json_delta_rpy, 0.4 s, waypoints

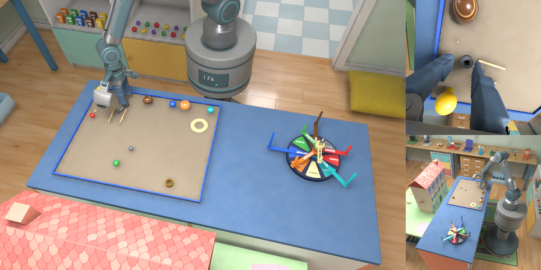R 430 -337 51, 9 1 -100, 99 8 10, 40. Base. Camera 1154 190 1009, -54 -14 -83, -22 97 -1

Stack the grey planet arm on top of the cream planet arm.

{"arm": {"position": {"x": -3.6, "y": 5.5, "z": 5.4}, "rotation": {"roll": 0.0, "pitch": 0.0, "yaw": 27.3}}}
